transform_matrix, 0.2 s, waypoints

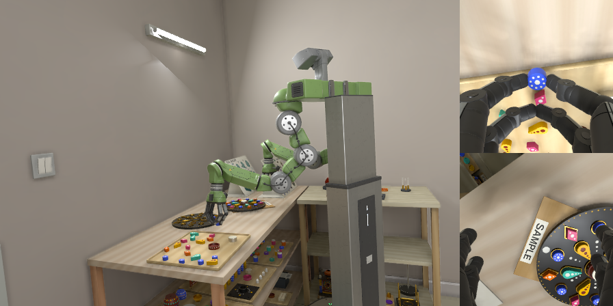R 495 -56 118, 0 0 -100, 0 100 0, 126, tips 18 -74 147, 18 74 147, -18 74 147, -18 -74 147. L 299 498 62, -6 17 -98, -94 -34 0, 16, tips 18 16 146, 18 -15 146, -18 -5 142, -18 5 142. Base. Camera -940 1307 497, 80 -60 -7, -60 -80 -7
right matrix: -1.000 0.000 -0.001 0.495 0.000 1.000 -0.001 -0.056 0.001 -0.001 -1.000 0.118; gripper: 0.126; thumb: 0.018 -0.074 0.147; index: 0.018 0.074 0.147; middle: -0.018 0.074 0.147; ring: -0.018 -0.074 0.147
left matrix: 0.337 -0.939 -0.064 0.299 -0.924 -0.343 0.168 0.498 -0.179 0.003 -0.984 0.062; gripper: 0.016; thumb: 0.018 0.016 0.146; index: 0.018 -0.015 0.146; middle: -0.018 -0.005 0.142; ring: -0.018 0.005 0.142
base: 0.000 0.000 0.000

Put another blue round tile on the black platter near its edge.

right matrix: -1.000 0.000 -0.001 0.495 0.000 1.000 0.000 -0.056 0.001 0.000 -1.000 0.118
left matrix: 0.336 -0.940 -0.059 0.364 -0.925 -0.342 0.166 0.495 -0.176 -0.001 -0.984 0.066; gripper: 0.000; thumb: 0.018 0.001 0.140; index: 0.018 0.007 0.136; middle: -0.018 0.005 0.137; ring: -0.018 -0.005 0.137
